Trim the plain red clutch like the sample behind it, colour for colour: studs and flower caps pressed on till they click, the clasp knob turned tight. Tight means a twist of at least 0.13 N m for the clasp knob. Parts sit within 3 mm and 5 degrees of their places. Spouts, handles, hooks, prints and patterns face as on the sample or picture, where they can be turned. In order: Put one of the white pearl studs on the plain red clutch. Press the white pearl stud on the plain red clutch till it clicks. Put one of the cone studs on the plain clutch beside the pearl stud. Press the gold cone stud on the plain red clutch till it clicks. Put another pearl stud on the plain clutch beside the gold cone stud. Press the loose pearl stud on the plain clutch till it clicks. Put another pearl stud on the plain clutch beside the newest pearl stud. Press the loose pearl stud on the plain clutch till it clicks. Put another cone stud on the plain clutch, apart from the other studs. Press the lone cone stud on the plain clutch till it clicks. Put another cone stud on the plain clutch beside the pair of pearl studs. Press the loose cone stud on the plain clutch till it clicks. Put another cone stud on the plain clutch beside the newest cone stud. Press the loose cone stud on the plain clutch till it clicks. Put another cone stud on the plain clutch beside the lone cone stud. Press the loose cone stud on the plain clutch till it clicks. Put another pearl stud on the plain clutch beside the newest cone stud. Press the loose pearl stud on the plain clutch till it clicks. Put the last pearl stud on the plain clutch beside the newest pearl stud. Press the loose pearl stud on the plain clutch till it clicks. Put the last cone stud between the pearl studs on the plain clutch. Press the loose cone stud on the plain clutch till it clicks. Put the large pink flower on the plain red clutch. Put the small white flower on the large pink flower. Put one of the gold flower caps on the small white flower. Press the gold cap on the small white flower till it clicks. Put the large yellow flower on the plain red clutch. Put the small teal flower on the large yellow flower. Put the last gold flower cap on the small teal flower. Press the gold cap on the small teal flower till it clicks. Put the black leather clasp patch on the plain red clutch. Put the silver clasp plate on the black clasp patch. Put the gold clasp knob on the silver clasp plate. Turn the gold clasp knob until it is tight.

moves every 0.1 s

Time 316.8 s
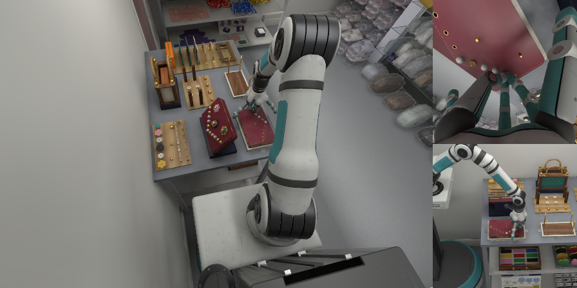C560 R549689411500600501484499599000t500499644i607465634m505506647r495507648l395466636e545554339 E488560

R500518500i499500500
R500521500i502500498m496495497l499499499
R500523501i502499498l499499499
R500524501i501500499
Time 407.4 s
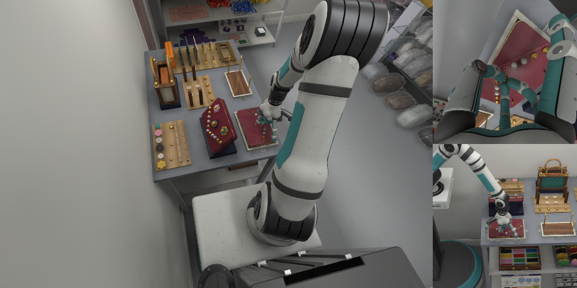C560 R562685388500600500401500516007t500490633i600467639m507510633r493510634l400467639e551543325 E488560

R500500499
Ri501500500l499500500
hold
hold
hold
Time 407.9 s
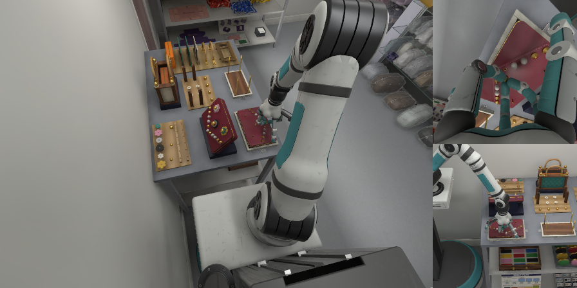C560 R562685388500600500401500516007t500490633i601467638m507510633r493510634l399467638e551543325 E488560

R500499499
R499499498
hold
hold
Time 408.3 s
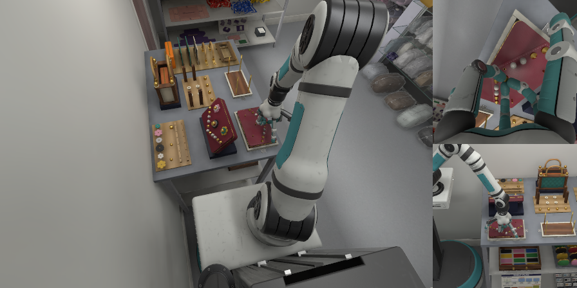C560 R562685388500600500401500516007t500490633i601467638m507510633r493510634l399467639e551543325 E488560

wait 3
Rt500502499r501498498
hold
hold
R500505500
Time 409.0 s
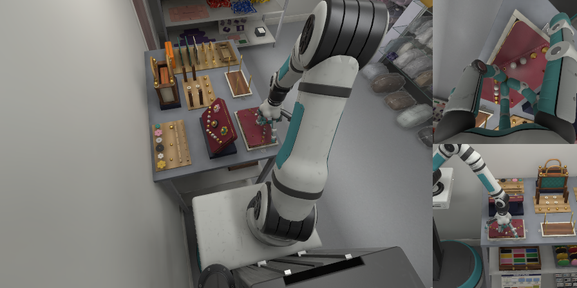C560 R562685388500600500401500516007t500489634i601467639m507510633r493510633l399467639e551543325 E488560

R500510500
R500512500
R500509500
R500506499
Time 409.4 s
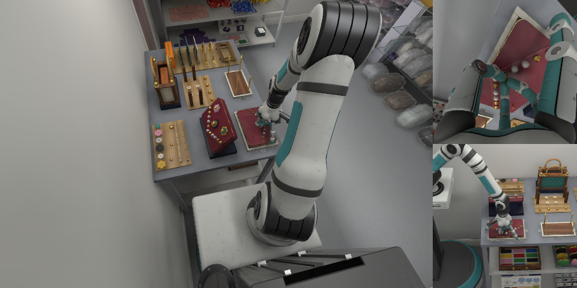C560 R562690388500600500401500516007t500489634i601467639m507510633r493510633l399467639e551545328 E488560

R500504499
hold
hold
hold
R501500499
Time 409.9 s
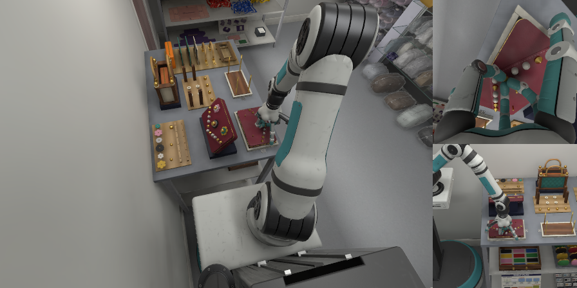C560 R562691388500600500401500516007t500489634i601467639m507510633r493510633l399467639e551546329 E488560

R501501499
R500502499
R500502499
R500502499t500503498m498498498r501499500
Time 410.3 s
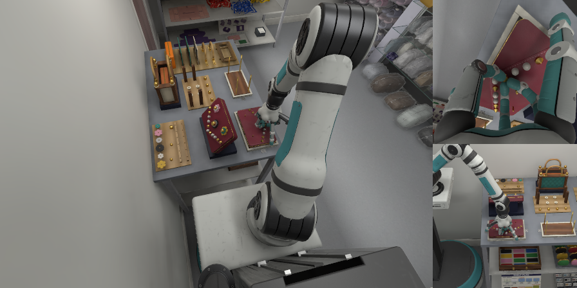C560 R562692388500600500401500516007t500489634i601467639m507509632r493510633l399467639e552546329 E488560

hold
Rt500504497i499500500l501500500
hold
hold
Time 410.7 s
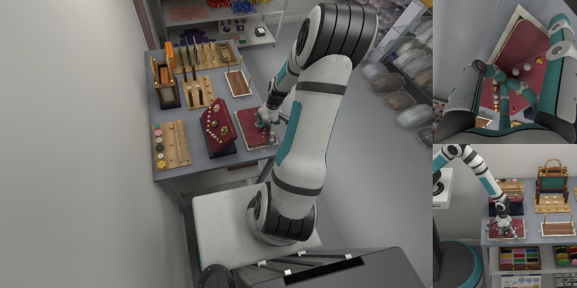C560 R562692388500600500401500516007t500489634i600467639m507510632r493510633l400467639e552547329 E488560

hold
hold
Ri500500501l501500501
hold
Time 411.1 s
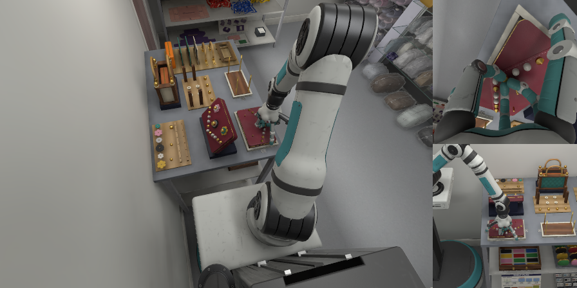C560 R562692388500600500401500516007t500489634i601467639m507510632r493510633l400467639e552547329 E488560

R500502499
R501502499
R501503498t500502498i500500499m499499499
Rt500500499i501500499m500499500r500500499
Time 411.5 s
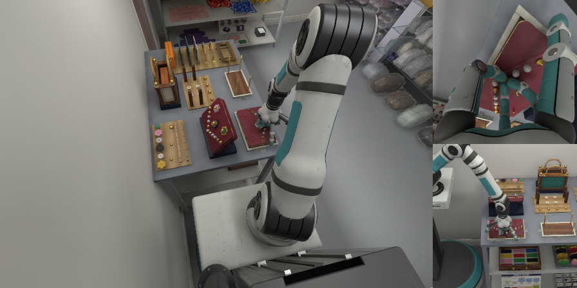C560 R562693388500600500401500516007t500490633i600467640m507510633r492510634l401467640e552547330 E488560

R500500499t500499500i501500499m500500499r500500499
Rt500499501m500501500r499501500
Rt500498501m501502500
Rr499502500
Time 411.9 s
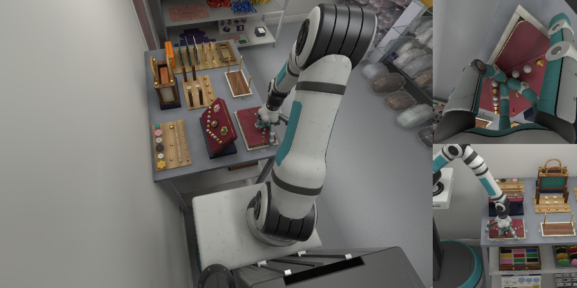C560 R562693388500600500401500516009t500489634i601467639m507511632r492511633l401467640e552547330 E488560

Rt500495500m503504500r497504500
Rt500494499i506498496m503504500l493498495
Ri509497493m502502500r499502500l490497493
Rt500498499i509497493l490497492
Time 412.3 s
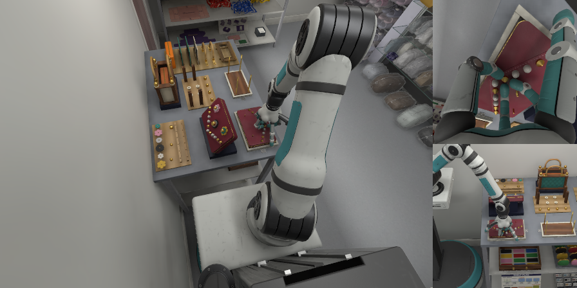C560 R562693388500600500401500516019t500483633i606466635m510514632r489514633l395466636e552547330 E488560

Ri506498495r500500499l493498494
Ri504499496
hold
hold
